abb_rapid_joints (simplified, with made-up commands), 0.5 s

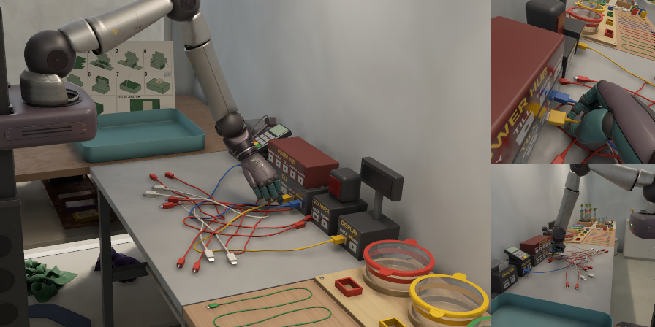R joints -7 72 -8 87 96 -33 5, 615 -114 29, 42 -2 -91, -6 -100 0, 0, tips 14 39 125, 16 58 125, 6 44 74, -10 40 66, -22 39 60. Torso joints 811. Base. Camera -226 -1654 799, 41 84 -36, 91 -42 4
MoveAbsJ [-6.6,71.9,-7.9,87.0,95.6,-32.9,5.2], v10, fine, tool0;
g_MoveTo 0.0;
Set_thumb [14.4,39.4,125.0];
Set_index [15.8,58.3,125.4];
Set_middle [6.1,43.5,74.4];
Set_ring [-9.8,40.3,66.2];
Set_little [-21.7,39.1,59.7];
Set_torso [811.0];
Set_base [0.0,0.0,0.0];

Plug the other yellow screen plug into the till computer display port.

Set_thumb [16.3,55.5,118.0];
Set_index [19.1,38.5,118.6];
Set_middle [6.1,43.6,69.0];
Set_ring [-9.8,40.3,60.9];
Set_little [-20.2,40.1,54.5];
Set_base [0.1,0.0,0.0];
